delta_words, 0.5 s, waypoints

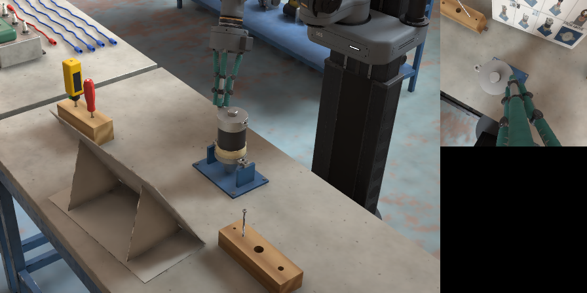R 23 935 1555, -11 89 -45, -93 -25 -27, 17. Base. Camera 1953, 1 57 82, 100 -2 0

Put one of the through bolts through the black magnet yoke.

R right 5 up 31 near 30 tipaway 1 ccw 5 tipleft 3 open 6
